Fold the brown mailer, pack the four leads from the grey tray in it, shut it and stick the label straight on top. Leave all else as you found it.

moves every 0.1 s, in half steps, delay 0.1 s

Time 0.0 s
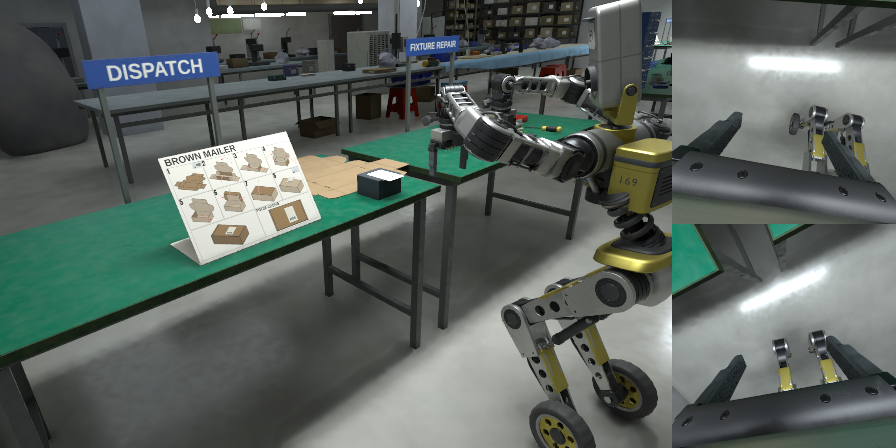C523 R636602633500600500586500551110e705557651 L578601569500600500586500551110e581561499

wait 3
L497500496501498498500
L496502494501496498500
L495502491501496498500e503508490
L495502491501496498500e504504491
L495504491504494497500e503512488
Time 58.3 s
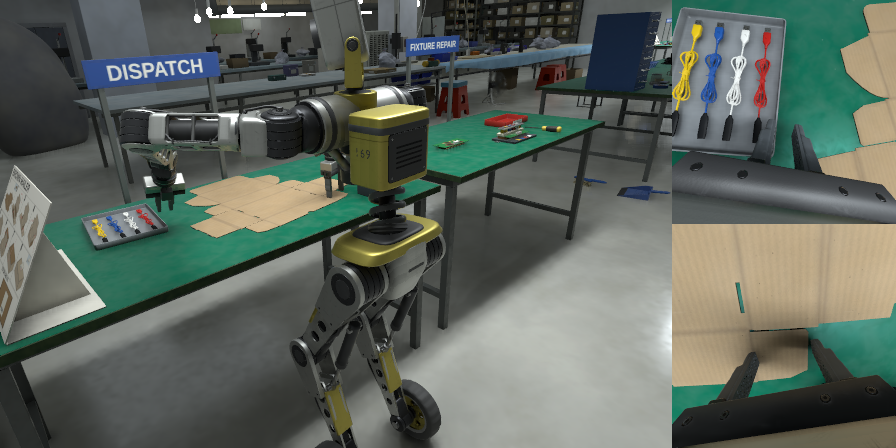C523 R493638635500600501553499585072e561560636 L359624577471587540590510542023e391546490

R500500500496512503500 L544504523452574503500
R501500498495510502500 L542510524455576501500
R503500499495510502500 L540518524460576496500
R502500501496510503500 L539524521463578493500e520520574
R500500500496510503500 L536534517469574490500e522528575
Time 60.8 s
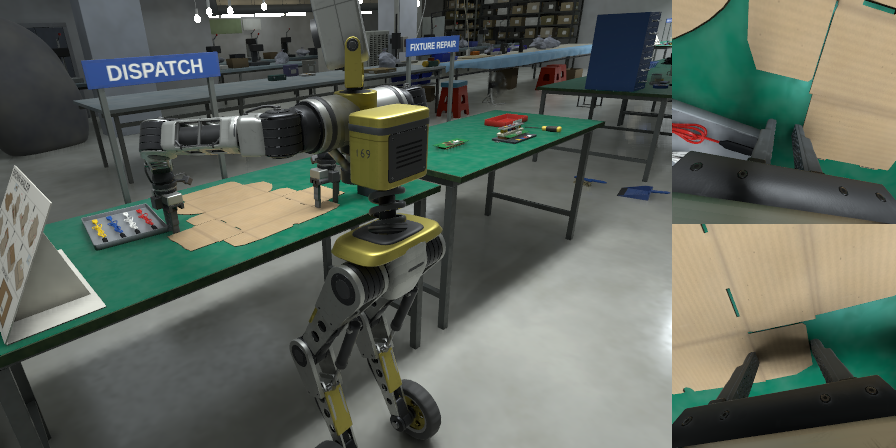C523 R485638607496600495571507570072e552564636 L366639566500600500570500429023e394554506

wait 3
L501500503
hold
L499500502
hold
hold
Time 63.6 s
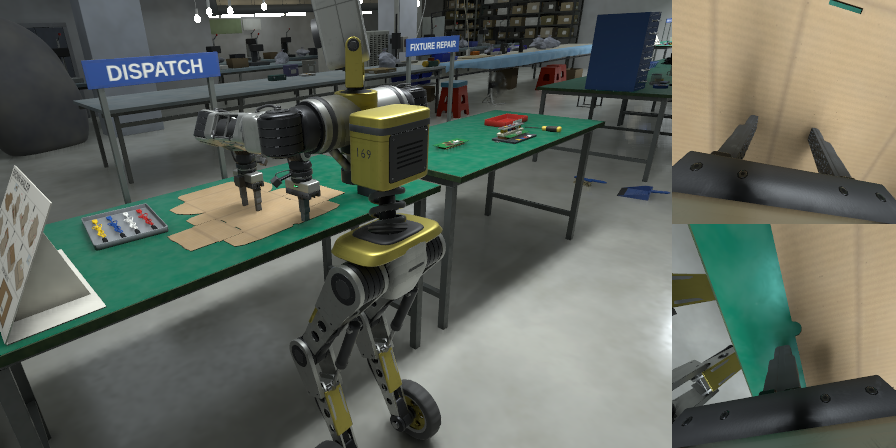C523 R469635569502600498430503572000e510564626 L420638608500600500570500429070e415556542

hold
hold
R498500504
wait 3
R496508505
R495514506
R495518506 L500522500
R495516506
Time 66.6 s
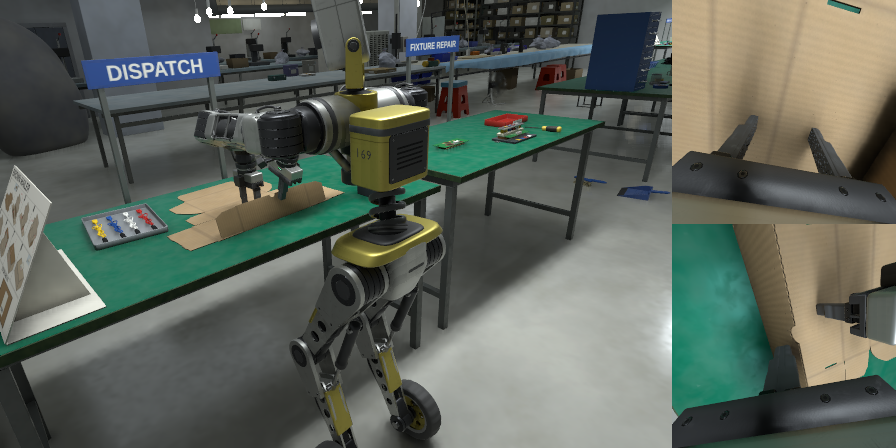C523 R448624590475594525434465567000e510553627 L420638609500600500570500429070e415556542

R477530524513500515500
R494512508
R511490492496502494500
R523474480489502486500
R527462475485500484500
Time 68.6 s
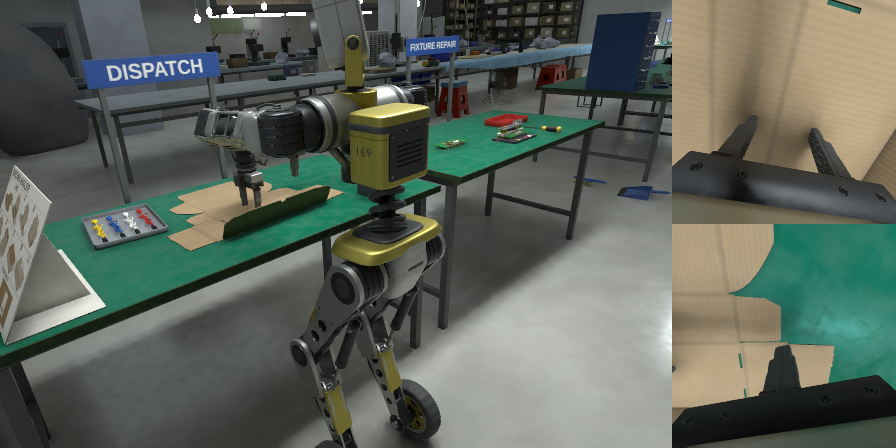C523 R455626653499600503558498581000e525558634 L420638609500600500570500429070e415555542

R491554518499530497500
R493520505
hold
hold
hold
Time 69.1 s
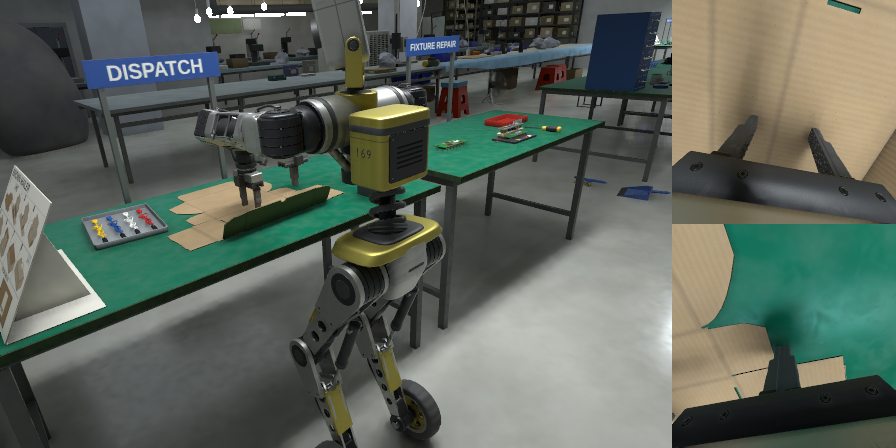C523 R454635657501600502572498570000e518563631 L420638609500600500570500429070e415556542

hold
R498504499
hold
R497504501
hold
hold
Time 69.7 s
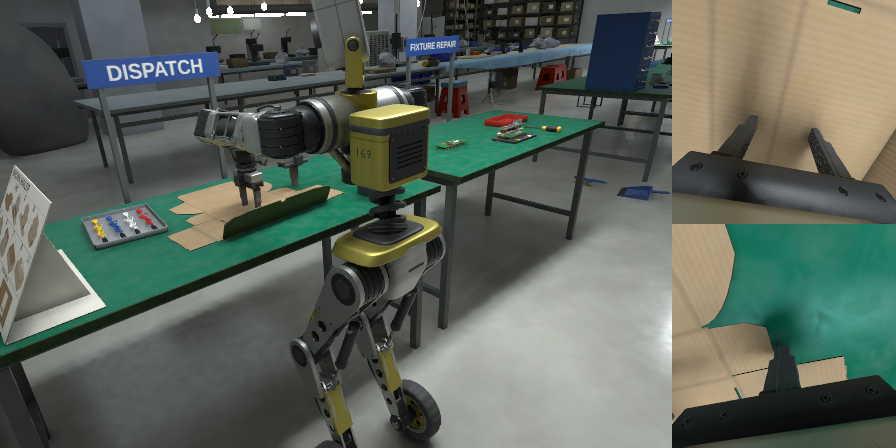C523 R454635657501600502571498570000e518563631 L420638609500600500570500429070e415556542

hold
R497510501
R495518502
R495520502
R495518502
R490512497
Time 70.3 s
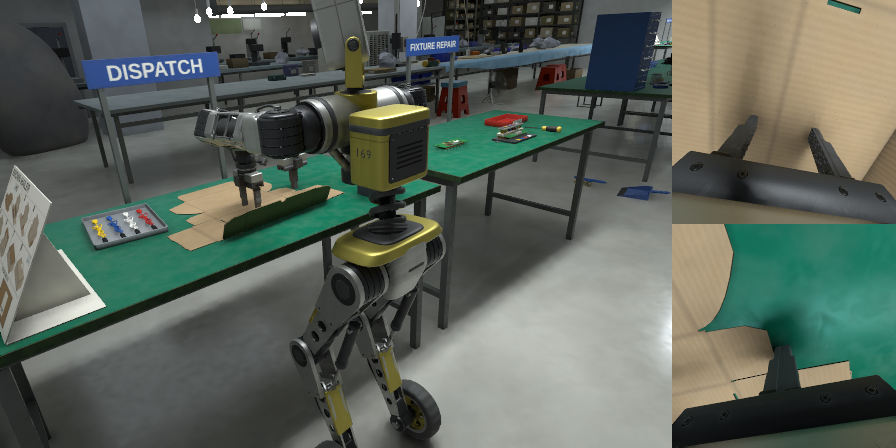C523 R453638657501600502571498570000e517565630 L420638609500600500570500429070e415556542

R486506491
R484506488
R485504486
R485494486
R485480486
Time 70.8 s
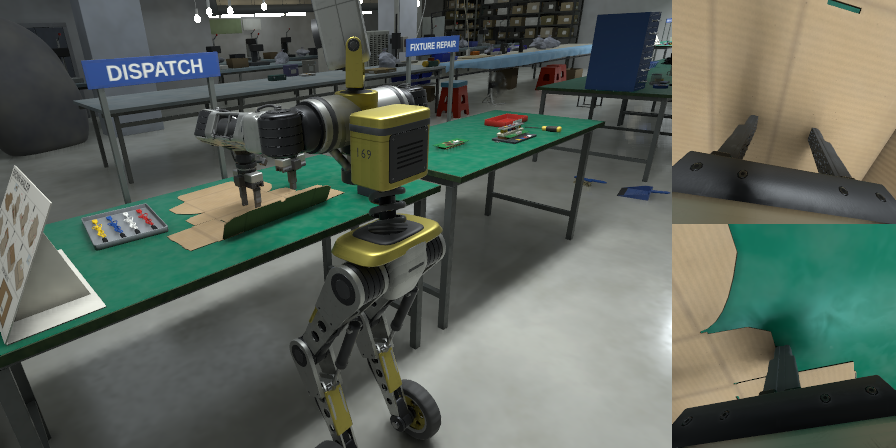C523 R452639656503600503572496569000e515565629 L420638609500600500570500429070e415556542

R483470485
R481468484
R479472483
R476474480
R474478476
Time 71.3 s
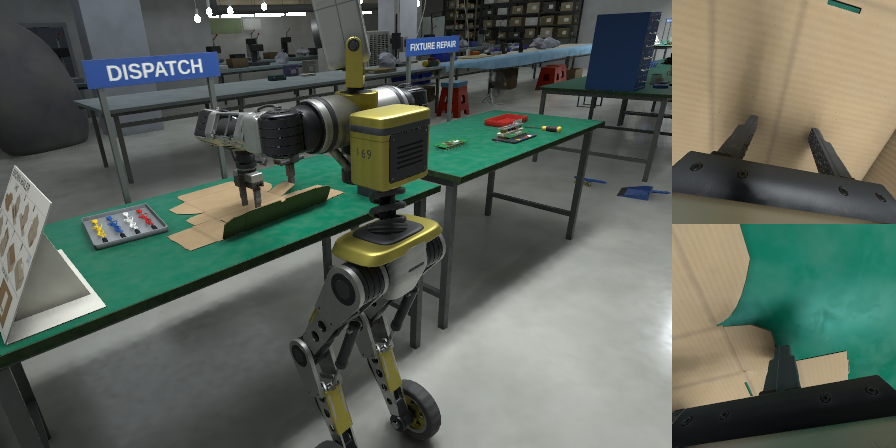C523 R451631655503600503572496569000e515562629 L420638609500600500570500429070e415556542

R469482472
R460482463
R451484454e469488485
R444498446493498505500e465492481
R451508454492500507500e475504483
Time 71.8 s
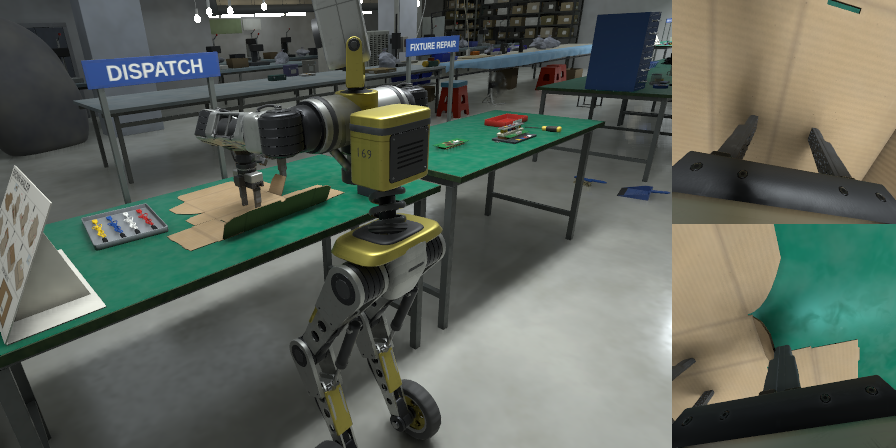C523 R443625647502600502571497570000e511558628 L420638609500600500570500429070e415556542

R459508460490500511500
R461518461487500514500
R462530464485500513500
R467540471485500513500
R476550477488500512500
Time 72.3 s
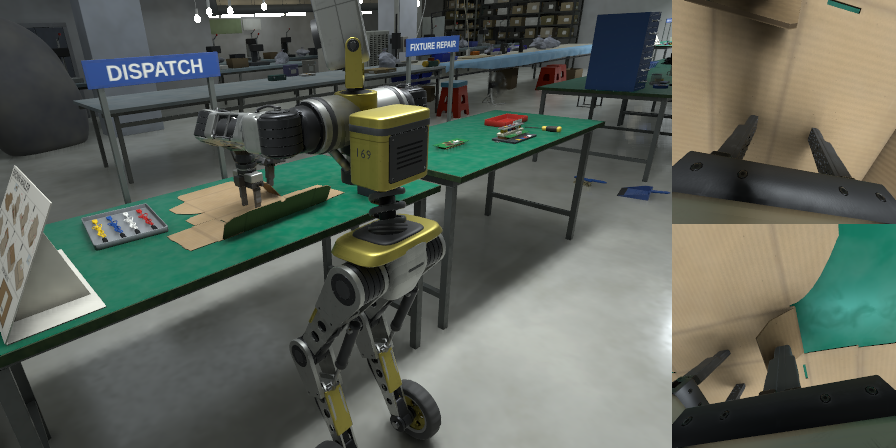C523 R432629636492599492571512570000e506562624 L420638609500600500570500429070e415556542

R483552485490500511500
R490534493493500505500
R498508499 L502518496498498499500
R505472503 L499494493498490499500
R515438505 L495464491500476500500
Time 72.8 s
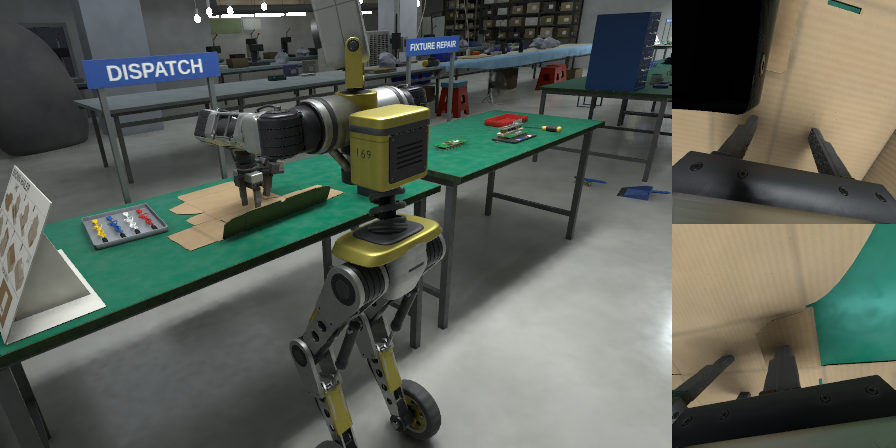C523 R429636633486598485570521569000e505568622 L420638609500600500571500429070e415556542

R527420500e544454537 L491436491502456501500
R537424489500504500500 L491428487500438500510
R546440487500522496500 L486434469500420500500
R553454486498542490500 L482438449500408500500e464442450
R560464482497550488500 L483446434500400500500e464440441
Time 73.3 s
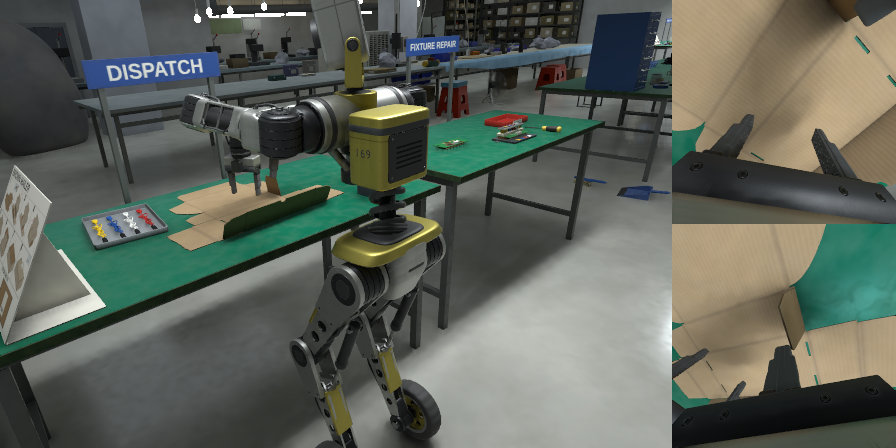C523 R439618632486598487577519560000e516559630 L417622603500600500597500476080e410545536

R563472479497552488540 L486454427499398497500e468442433
R568480479500554487540 L490466420499400497500e471448431
R568486479502554487540 L492474416500400500500e475454428
R569492478501552489540 L492482414500400500500e479462428
R569496478500552491500 L495490413498400499500e478482425
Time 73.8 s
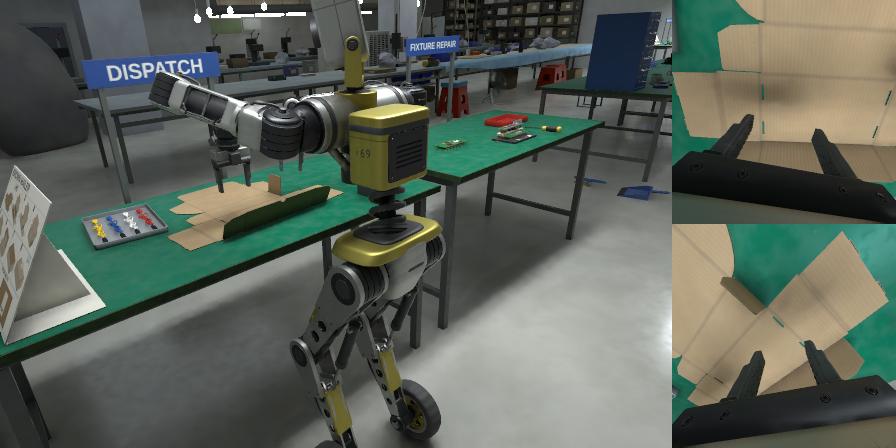C523 R456611626491599493598510516070e531553636 L414612582500600501577499564080e401530518

R569500478500554491500 L498496412498398499500e478494421
R569504478503554490500 L500500411500398500500e477510414
R569508476503554490500 L502506412500400500500e482514414
R568510475502554492500 L503512411499400497500e485524411
R567514477503554493500 L504514413498400499500e491526413
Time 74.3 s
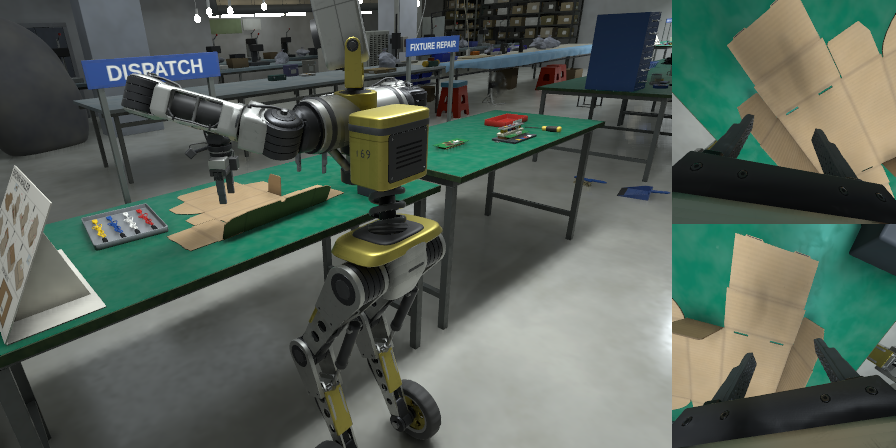C523 R475612619496600497594502467080e545551638 L413612558500600501495499600080e395529496

R561514479503550493500 L505514420498406499500e494536415
R539508488503530495500 L502510450500440500500e498528444
R513504495501510498500 L500504482e500514482
hold
L499500502498500499500
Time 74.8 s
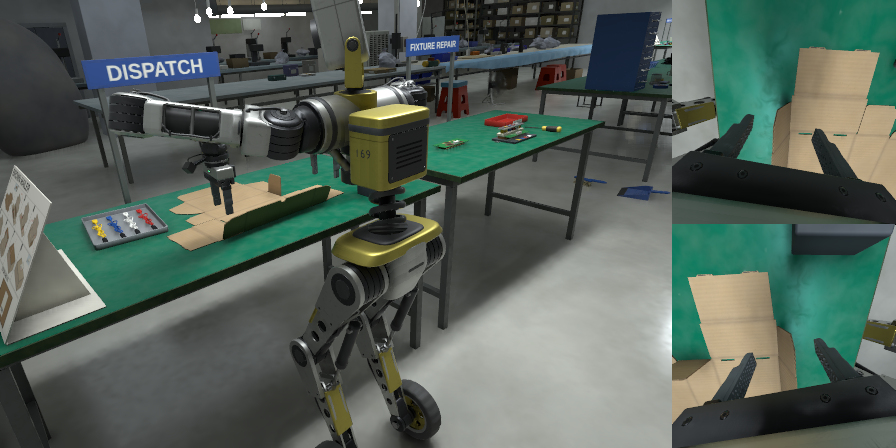C523 R485614615500600500581500442080e553552637 L413614544500600501443499582080e393536479

R500500500 L500500500
hold
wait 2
L501502498
R503498499
hold
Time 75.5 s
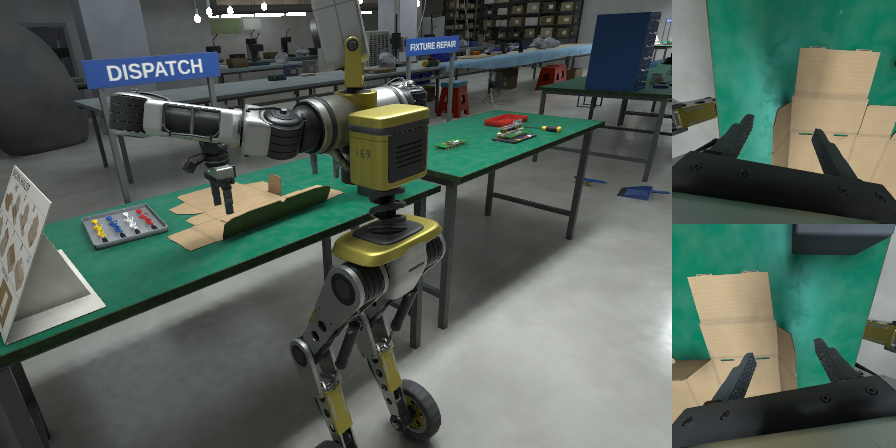C523 R485614616500600500581500442080e553552637 L414614544500600500443500582080e393536479

hold
hold
R500522500 L501522498
R501546498 L501544498
R503556499 L501554498
R500548500500500500460 L500550500500500500460e494534504
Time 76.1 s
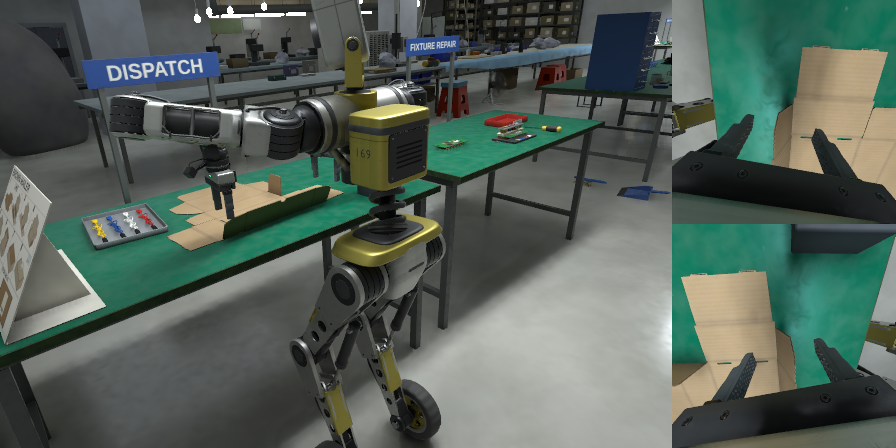C523 R486619615500600500581500442080e554554637 L414619544500600500443500582080e393538480

R496528505500500500460 L496530505502500501460e496530503
R489508510500500500460 L489508510502500501460e498510504
R486496515500500500460 L485496513500500500460
R486496515 L484494515500500500461
R486496515 L484496515
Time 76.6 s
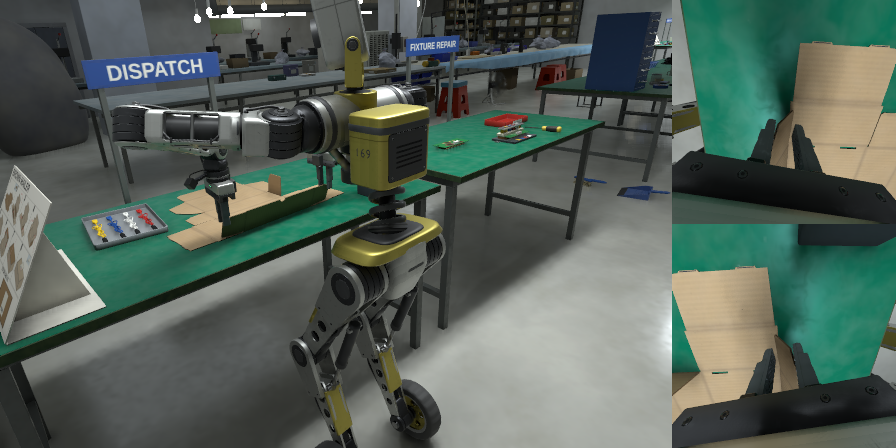C523 R484625617500600500581500442010e552557637 L412625546500600500443500582009e392542482

R483496516500494500500 L483498516499506502500
R467494522500460500500 L478496532499542502500
R452494526500422500500e460490501 L473496547500578500500
R447498519500410500500e452488499 L481498553500590500500
R450500507500414500500 L491498551499586502500
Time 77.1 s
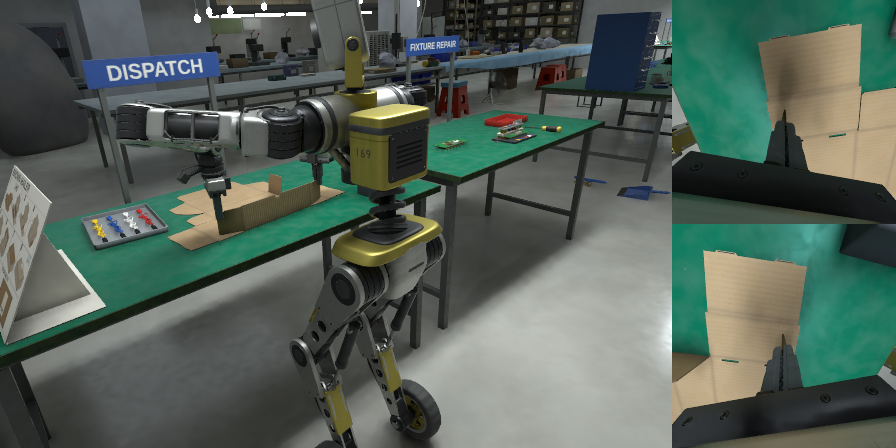C523 R476624623500600500595500468002e546556637 L407624553500600500470500595002e392542488

R454500498500418500500 L502500547499582502500
R456500490500418500500 L507500546502582501500e505498549
R458500482500418500500 L515500543502582501500
R459500478500418500500 L522500542502582501500
R465500472500418500500 L528500538500580500500
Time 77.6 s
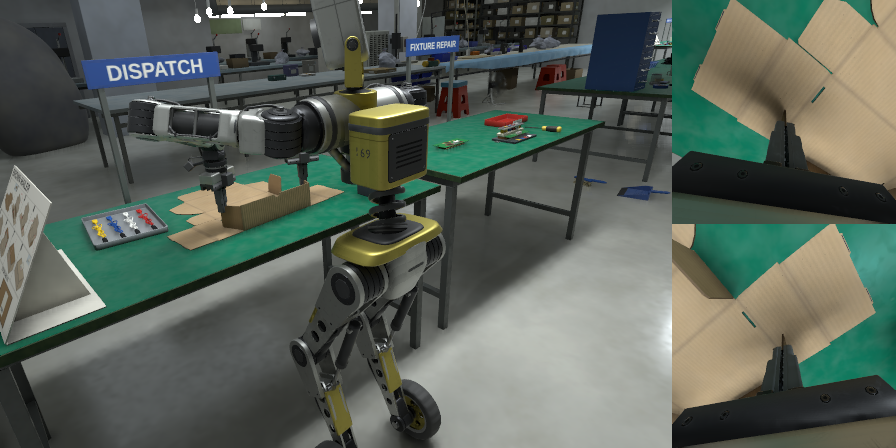C523 R464624622500600500590500544002e533555636 L407624566500600500546500589002e393542500

R467500466498418499500 L531500533500580500500
R474500461498418499500e467494491 L536500526500582500500e509498533
R480500459500420500500e471492491 L541500520500582500500e508496528
R488498456500420500500e474496490 L544500515500582500500e508496524
R493500454498418499500e478500491 L546500506501582498500
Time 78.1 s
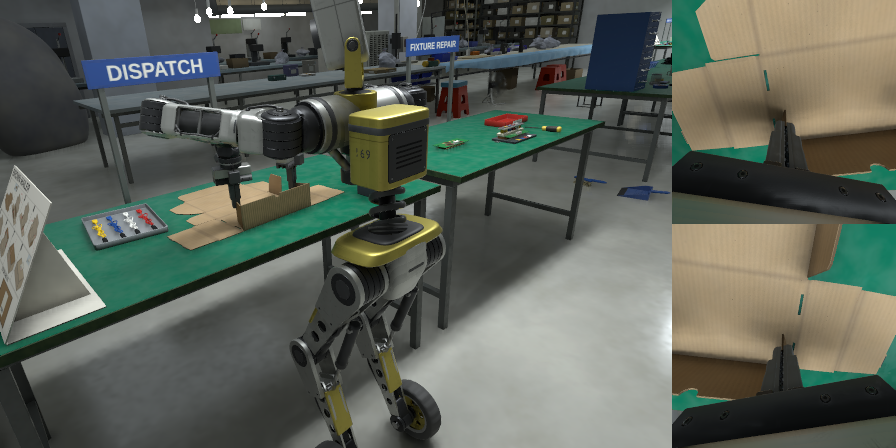C523 R456624613500600500535500594002e523555634 L417624574500600500594500533002e395543510

R502500454498418499500e486502493 L545500499501580498500
R507500457500418500500e493500497 L546500493500580500500
R515502459500418500500e495498497 L543502485500582500500
R520502463498424499500e497496501 L538502481498578499500
R515498478498452499500 L522500486498548499500
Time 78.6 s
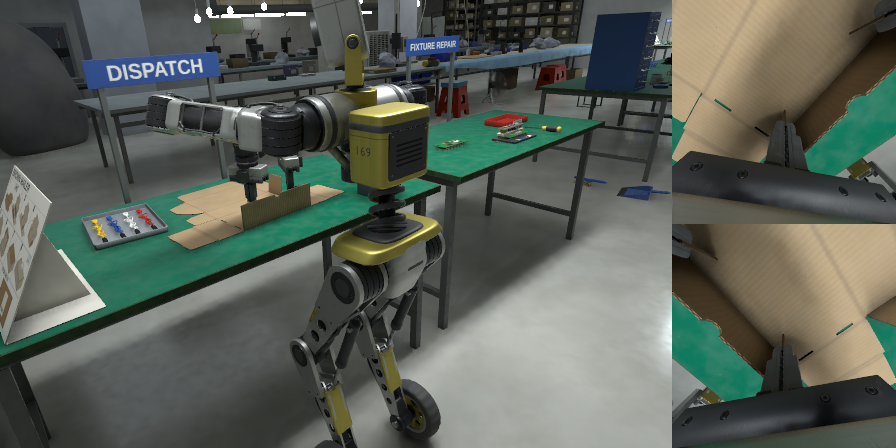C523 R456624600499600500461500592002e519555632 L429624574500600500591500459002e397542515

R506500496500486500500 L504500495498512499500
R493496514500522500500 L486498506501480498500
R486500529500550500520 L472502513501452498520
R486502538500564500500 L463502513500436500500
R488502539499568502500 L462500510500432500500e498496495
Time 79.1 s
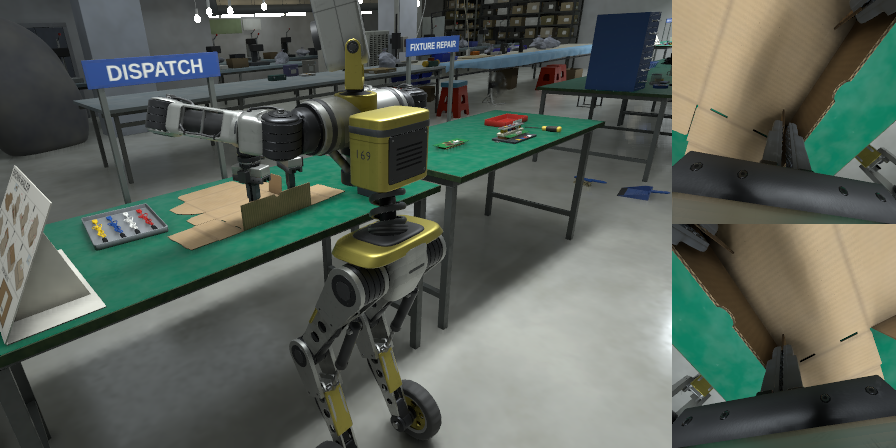C523 R456623600500600500459500591010e519555632 L429624573500600500590500457021e397543514

R493500537499568502500 L462500504500432500500
R497494534500562500500 L464494501500438500500
R500468522500538500500 L478468500500462500500
R497442507500510500500 L484440501502484501500
R478448490500482500500 L450442498500482500500
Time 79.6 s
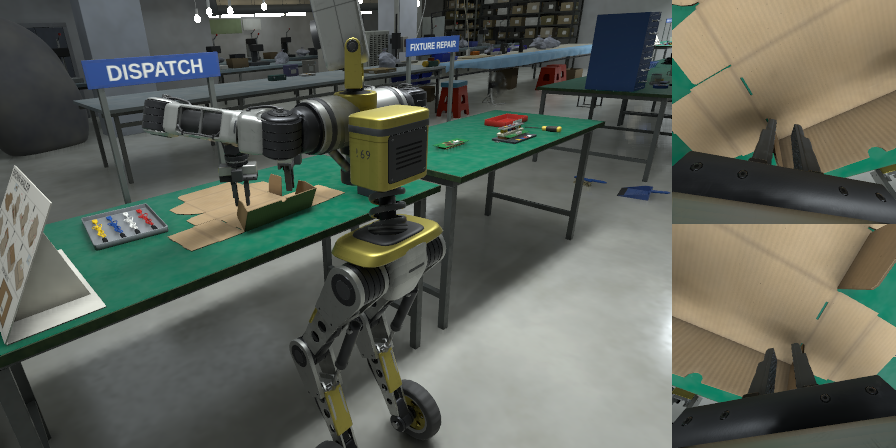C523 R455621609500600500513500599022e522554633 L420621575500600500599500511022e396542511

R456472477500460500500e456482481 L405460494500470500478e493484468
R443496475500452500500 L378480495499464502500e493494472
R446512474500452500540 L376496500499462502500e496506489
R456530477500452500540 L382520505497462501500e499520506
R462544482500452500540 L386542507499462502500e501530521
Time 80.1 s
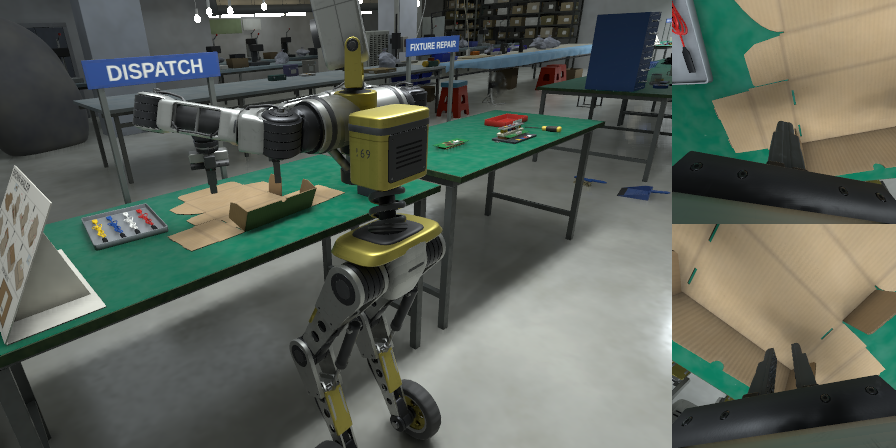C523 R444615604500600500481500598027e511551628 L396612575500600500593500537000e394539505

R471556486500452500540 L403570507499462502500
R481562489500450500533 L425588508499464502500
R488562492499450502500 L454590507500470504500
R493560497501456503500 L478578505500476504500
R497552496502472501500 L492548503501486503500
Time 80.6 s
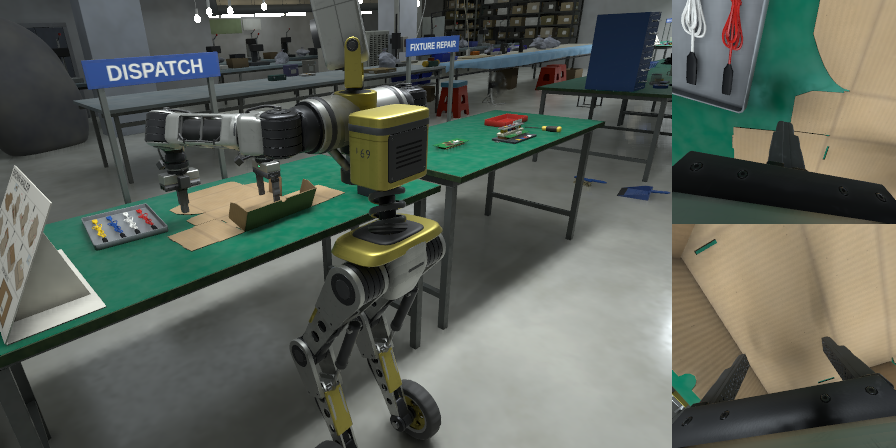C523 R437629601500600499439501579100e504559623 L373630577499600498576502565000e396551513

R498542499
R500538500 L502500501
R500536500
R500532500
hold
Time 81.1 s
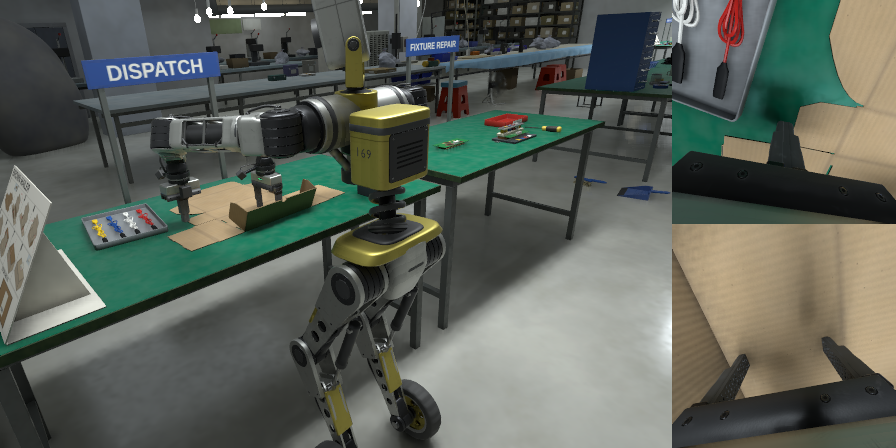C523 R436638601500600500430500571100e503565621 L373635577498600499571502570000e396555514

hold
hold
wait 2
L496504503
L494504504
hold
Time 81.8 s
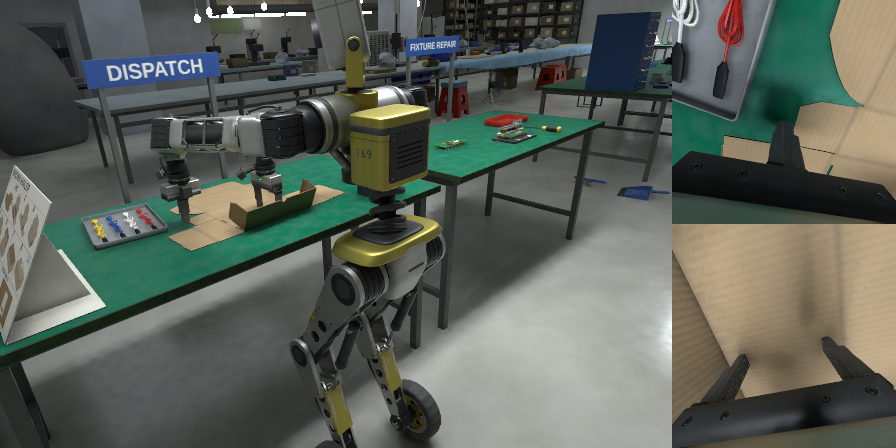C523 R436638601500600500430500571100e502565621 L373635577498600499571502570000e396555514

hold
hold
L499510502
L501518503
L504522502
L504520502
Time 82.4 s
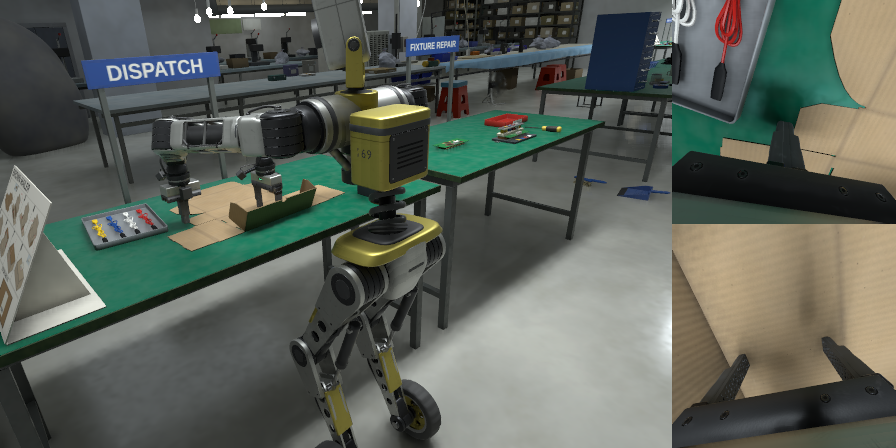C523 R436638601500600500430500571100e502565621 L373637577498600499571502570000e397556515

L505514507
L507506512
L512506517
L512504517e505494513
L513494515
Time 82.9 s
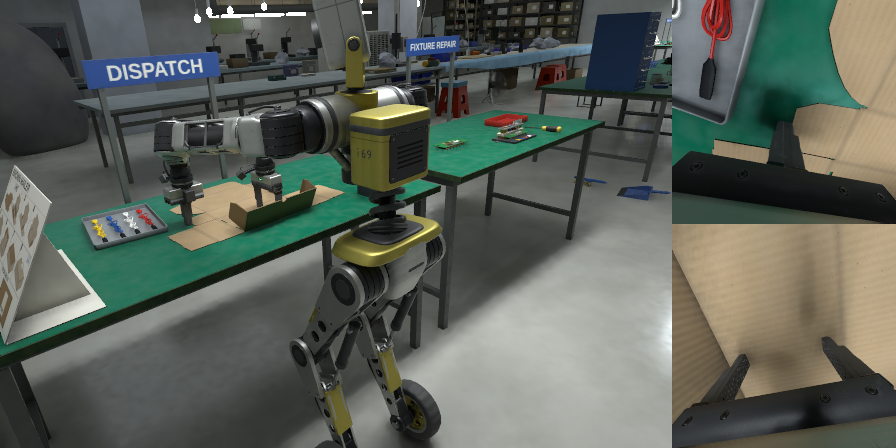C523 R436638601500600500430500571100e502565621 L374639578497600498571503570000e397557516

L513480515
L515472516502500496500
L515470519
L515474519
L516476521
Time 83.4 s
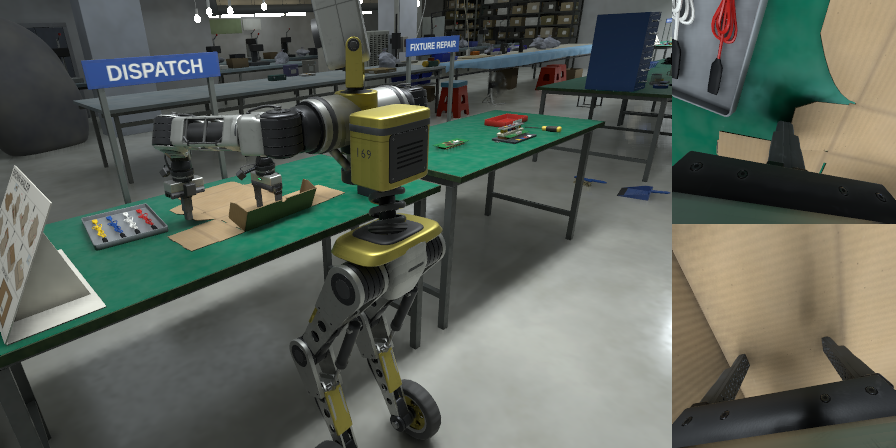C523 R436638601500600500430500571100e503565621 L375633579497600497571504570000e397553516

L522478524
L526482528
L534484536
L542488547
L551498556506502492500
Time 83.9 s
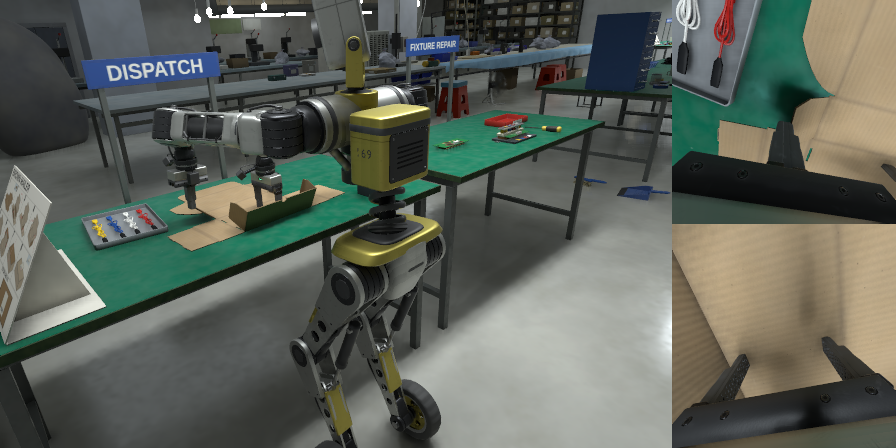C523 R436638601500600500430500571100e502565621 L378625582496600497570504571000e398549518

Re500516496 L553516556510502489500e513506528
Re499508497 L540516546511500490500
R502532501 L537518542512500488500
L533530538513500486500
L528540534513500486500
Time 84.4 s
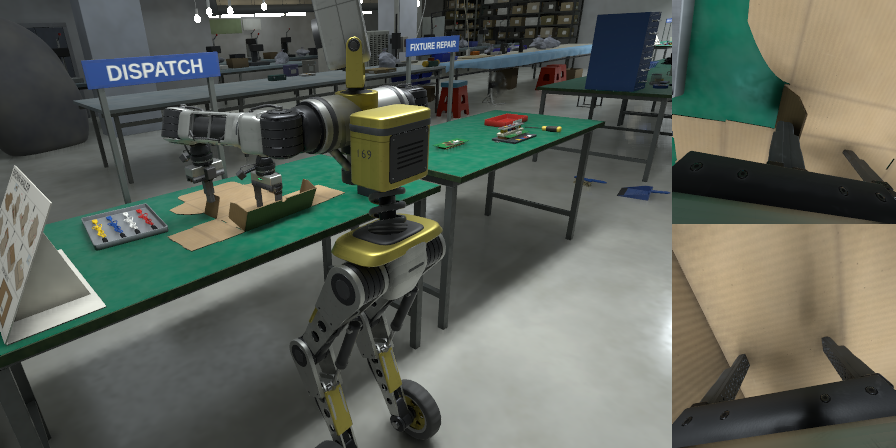C523 R436638601500600500430500571100e502564621 L391626595504600505571493570000e401551524

L521550526513500486500
L514554518511500487500
L506536510
L500510504
L494480499498500504500
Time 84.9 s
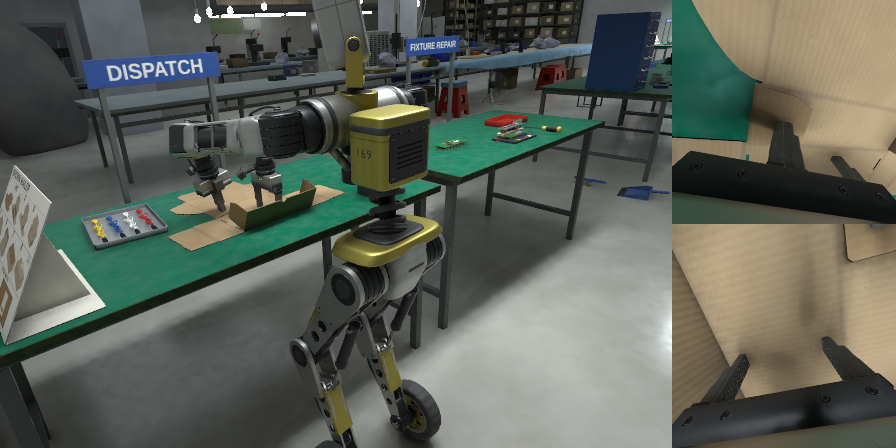C523 R436638601500600500430500571100e502564621 L397637600515598515569479569000e402560526

L489456495496500509500e492456498
L486442493492500512500e495448497
L484440492492500512540
L476444491492500512540
L468450487492498512540
